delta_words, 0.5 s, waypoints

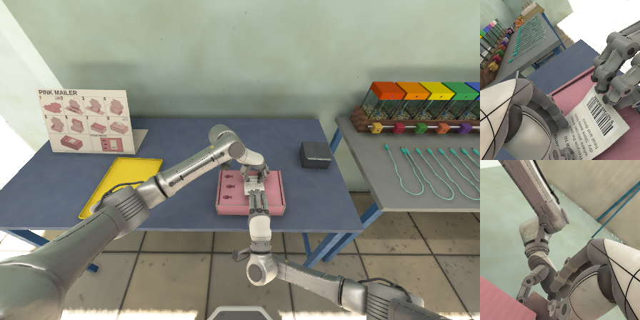R 51 616 382, 1 10 99, -2 -99 10, 11, tips 17 39 133, 25 66 135, 7 66 135, -11 67 132. L 54 638 473, 0 100 -2, -100 0 -7, 28, tips 15 -29 133, 24 -71 135, 6 -75 134, -11 -75 131. Base. Head 0 48. Camera 730, 0 74 67, 100 0 0

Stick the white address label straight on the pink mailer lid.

R right 1 down 2 near 3 tipaway 6 open 4t499496501i500500500m500500500r500500500 L left 2 down 10 tipnear 1 close 15t500496500i500500500m500501501 B500500500 E501500
